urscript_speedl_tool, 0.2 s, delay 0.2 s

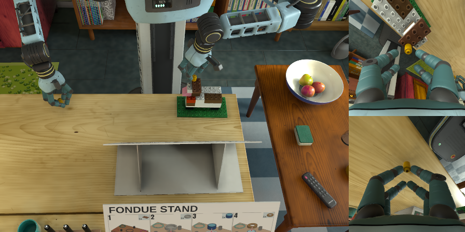R -382 961 706, 15 98 -14, 69 0 73, 12, tips 19 -13 131, 19 15 131, -19 8 129, -19 -8 129. L 91 830 757, -15 98 15, -70 0 -71, 32, tips 19 25 131, 19 -24 131, -19 -24 131, -19 24 131. Base. Camera 1001, 3 83 56, 100 -4 0

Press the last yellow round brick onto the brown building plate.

speedl(in_tool([-0.249, 0.107, -0.003, 0.00, 0.00, 0.00]), a=5) # right
rq_move(255) # right
set_thumb([0.000, 0.000, 0.000]) # right
set_index([0.000, 0.000, 0.000]) # right
set_middle([0.000, 0.000, 0.000]) # right
set_ring([0.000, 0.000, 0.000]) # right
speedl(in_tool([0.109, -0.207, 0.041, 0.00, 0.00, 0.00]), a=5) # left
rq_move(164) # left
set_thumb([0.000, 0.000, 0.000]) # left
set_index([0.000, 0.000, 0.000]) # left
set_middle([0.000, 0.000, 0.000]) # left
set_ring([0.000, 0.000, 0.000]) # left
set_base([0.000, 0.000, 0.00])
